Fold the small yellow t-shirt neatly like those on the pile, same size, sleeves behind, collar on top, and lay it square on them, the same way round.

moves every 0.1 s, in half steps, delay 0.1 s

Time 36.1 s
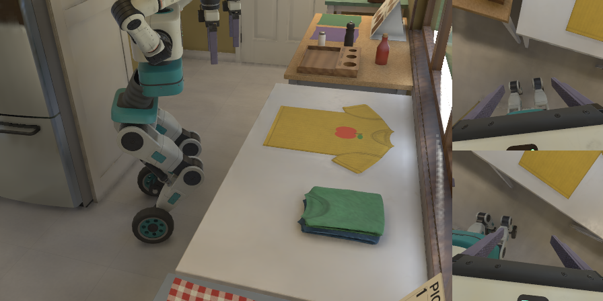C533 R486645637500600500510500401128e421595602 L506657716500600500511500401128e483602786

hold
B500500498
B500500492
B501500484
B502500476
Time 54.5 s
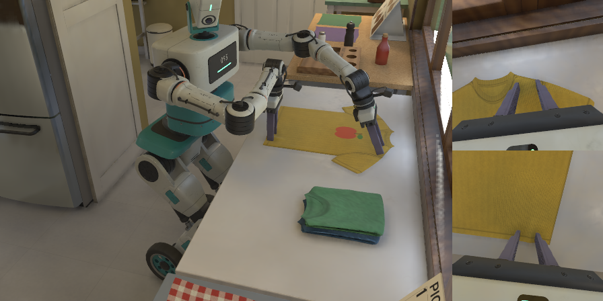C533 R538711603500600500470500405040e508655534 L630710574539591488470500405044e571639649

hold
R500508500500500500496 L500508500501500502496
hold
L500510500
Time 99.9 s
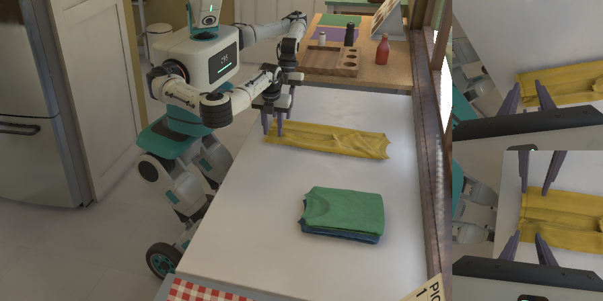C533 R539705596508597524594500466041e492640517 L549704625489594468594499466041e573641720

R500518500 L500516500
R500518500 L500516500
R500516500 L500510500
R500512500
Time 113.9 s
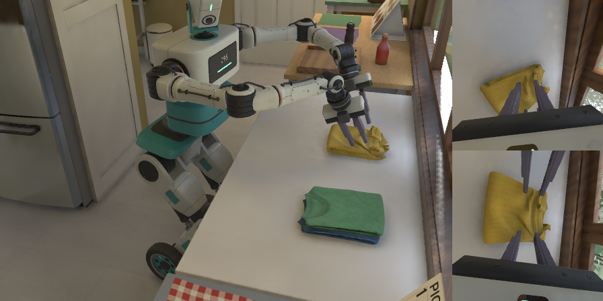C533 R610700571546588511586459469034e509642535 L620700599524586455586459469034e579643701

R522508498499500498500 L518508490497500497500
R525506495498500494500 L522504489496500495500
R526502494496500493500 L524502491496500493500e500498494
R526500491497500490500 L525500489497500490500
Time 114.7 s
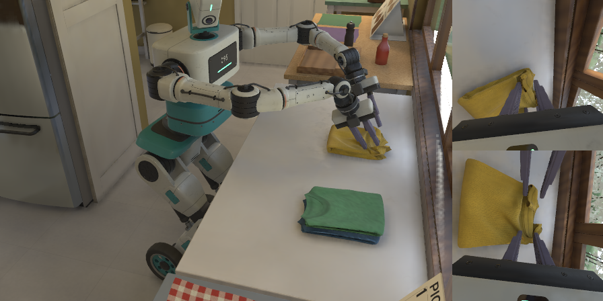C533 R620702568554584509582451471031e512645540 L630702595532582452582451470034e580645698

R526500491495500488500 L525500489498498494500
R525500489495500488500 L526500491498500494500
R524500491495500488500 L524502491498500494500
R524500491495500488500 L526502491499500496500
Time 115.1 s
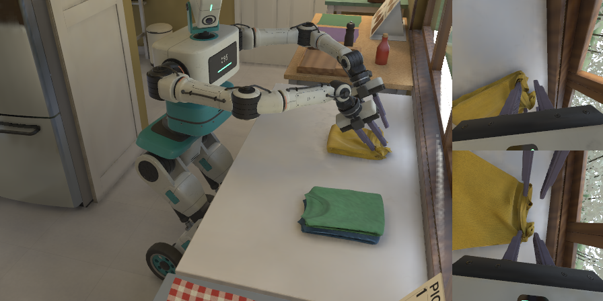C533 R626702566561579506577443473031e513646541 L635702593536579450579446472034e580646695

R524502491495500488500 L526502491
R525504489497500490500e504502507 L525504489499500498500
R525504489497500490500 L525504489
R522500492497500490500 L522502492
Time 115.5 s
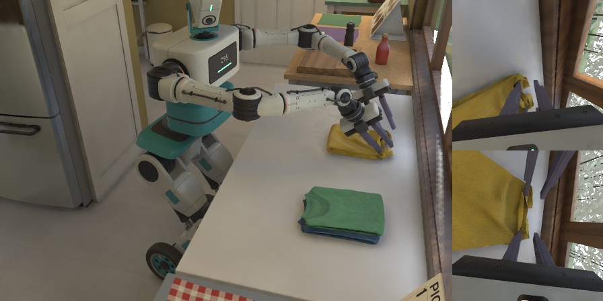C533 R632702564567574504572436475031e514647542 L641703591538578450578444472034e581647691

R518500493496500493500 L518500493
R516492494498500494500 L516494494
R513486497 L513486494
R509480495 L510480497
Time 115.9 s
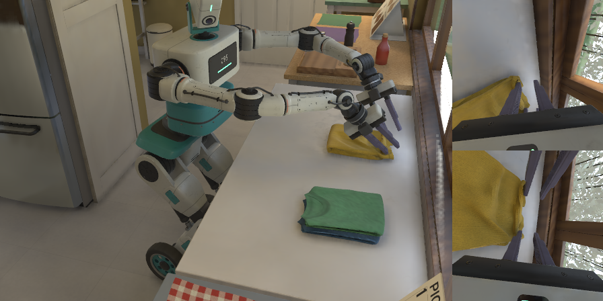C533 R636702563572570502568431476031e515649544 L646703589538578450578444472034e581648687

R507478496499502498500 L506480498
R504482499 L503482497
R502486499499500498500 L502486499
L503492500
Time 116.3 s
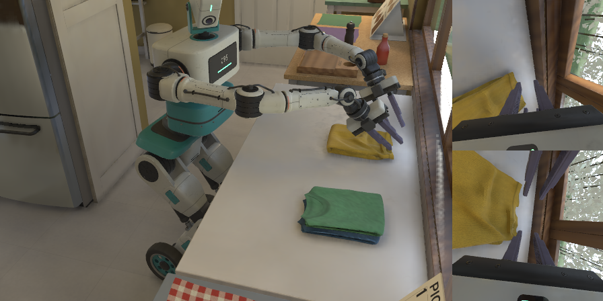C533 R638698562572569501567430476031e515647545 L647698589538578450578444472034e581646686

hold
L500500500
hold
R498498501501500502500 L498498501
R488494505502498506500 L490494506504498505500
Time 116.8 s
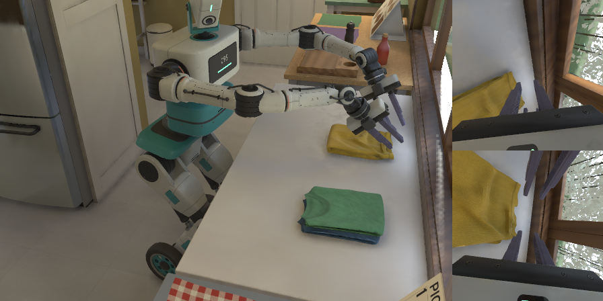C533 R638697562573569501567430476031e515647545 L647697589538578450578444472034e581646686

R474490509503498510503 L475488511508496509500
R459486513504498517500 L459484516509496514500
R449484517508496525500 L450482524510494518500
R444490521507496528500 L445488525511494519500
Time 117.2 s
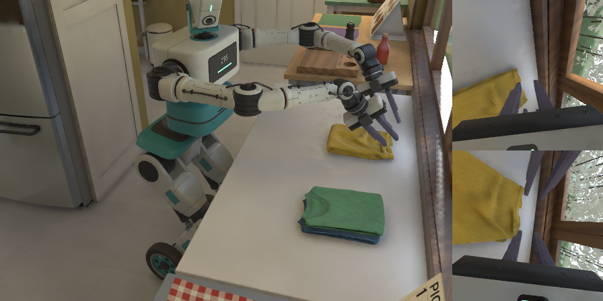C533 R632695563567574504573436475031e514644543 L642695591534582454582450472034e581643687

R443498519507498528500 L443496522513496518500
R444504518506500526500e499480498 L443502522513498518500e498480504
R443504516506502526500 L446504522513498518503
R444504518506502529500 L444504521513498518500
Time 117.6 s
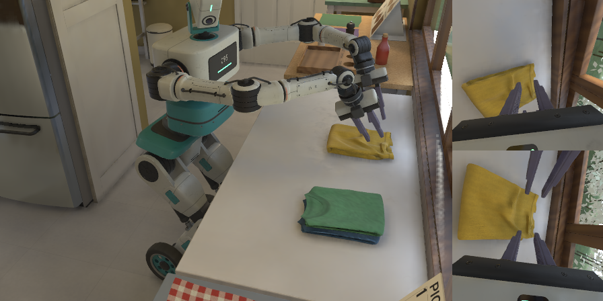C533 R620694567551586509584453474034e513640542 L629693596523590462589465472034e581639689

R447506518506500529503 L441506520511500519500
R446506519506500526500 L443506522510500518500
R442506518506500526504 L443506522511498517500
R440506519505502527500 L440508522513498518500
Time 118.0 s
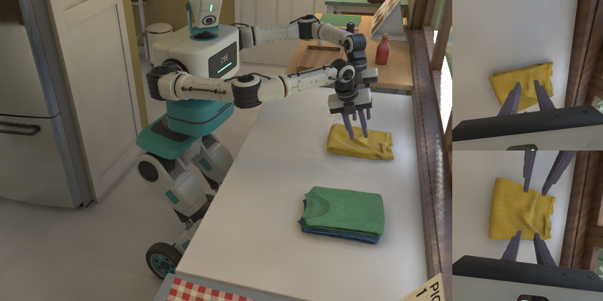C533 R607695571532594512592473471034e514638543 L617695601511595470593479470037e580637690

R441510520505502527500 L440512522511500519500
R444520521505500525500e501502502 L444520521508500516500
R449530517504500520500e498508494 L450528518507500512500
R461528512502500514500e498506494 L460528515505500509500
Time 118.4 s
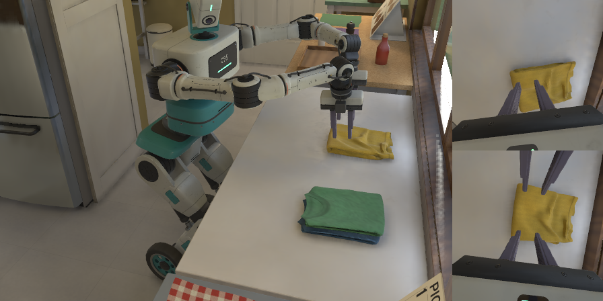C533 R594697575513598515595492470038e514638543 L604697605499597477595494470037e580637692

R472520507503500510500e498508494 L472522510504500507500
R485510504 L487512506
hold
hold
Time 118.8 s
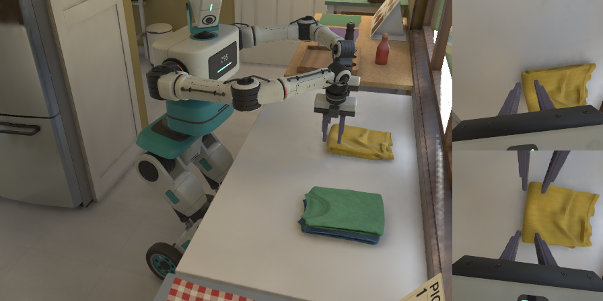C533 R588702577506598517595500470038e513640541 L597702607494598480595500470037e580639693

hold
R500506500498500501503 L499504498500500500504
R497514500 L496512498
R497520500498498501500 L497520500
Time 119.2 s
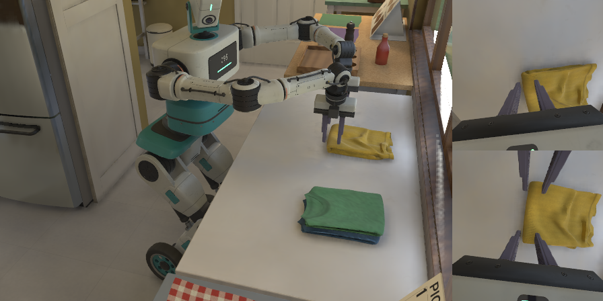C533 R587703577505598517595500470039e513640541 L597703607494598480595500470037e580639693

R500522500 L500522500
R501522502500500500500 L500522500
R500518500 L500520500
R499514498 L500514500
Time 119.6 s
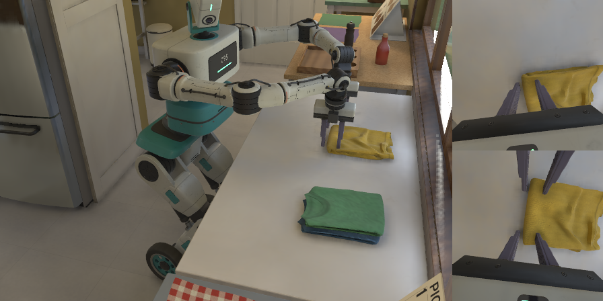C533 R587708577504599516596501470041e513642542 L597708607494598480595500470041e580641693

R500510500 L500508500
R500506500 L500506500
R500504500500500500496 L500504500501500502496
L498502501
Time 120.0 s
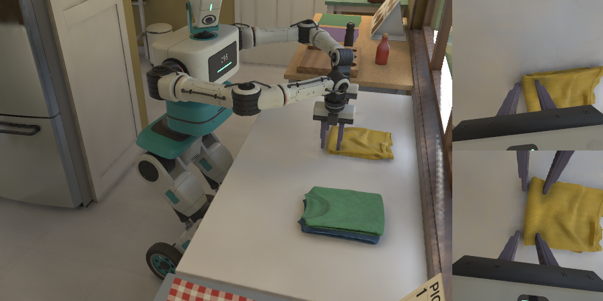C533 R587709577505599516596500470041e513643541 L597709607494598480595500470041e581642693

R497502500500500500492 L498500501500500500492
L498500501
R497502500500500500495 L497500500500500500496
R496502501 L497502500
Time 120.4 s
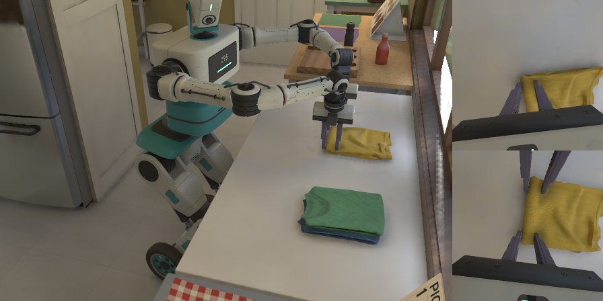C533 R587709577505599516596500470028e513643541 L596709607494598480595500470029e581642693

R496502501500500503496 L497502503500500500495
R497502500 L497502503
R497502500500500500495 L497500500501500502496
R496502501 L497500500
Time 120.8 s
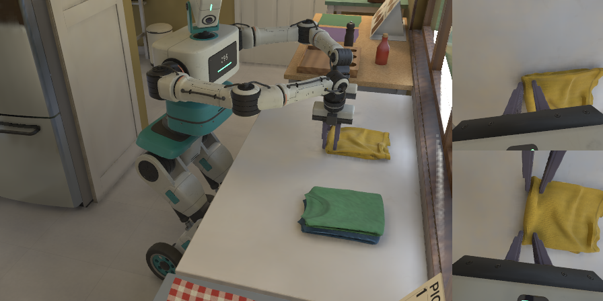C533 R587709578505599516596500471020e513643541 L596709608494598480595500470021e580642694

R496502501501500502496 L497500500500500500496
L498502501
R496504501500500500495 L498502501500500500495
L496502501
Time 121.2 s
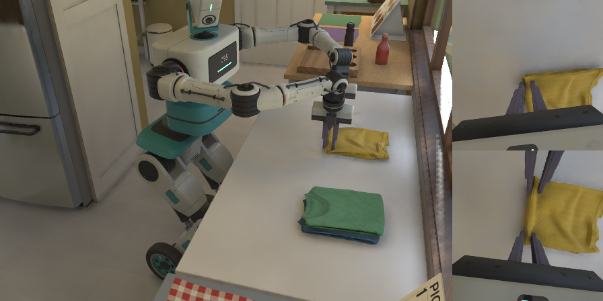C533 R586709578505598517596500471014e512643540 L595709608494598480595500470013e580642694

R497504500498500501495 L496502501500500500496
R496504501
L498502501
R497504500501500502500
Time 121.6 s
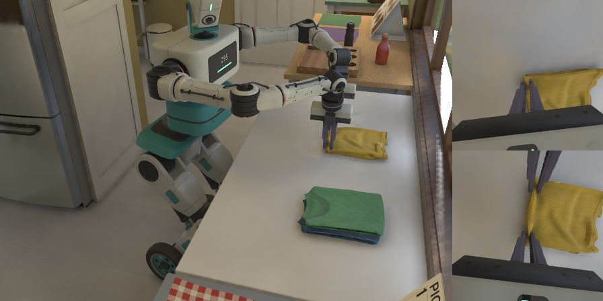C533 R585709578505599516596500471011e512643539 L595709608494598480595500470010e580642694

hold
L500502500501500502496
R499504498500500500495 L500502500501500502504
R497504500 L500502500500500500505
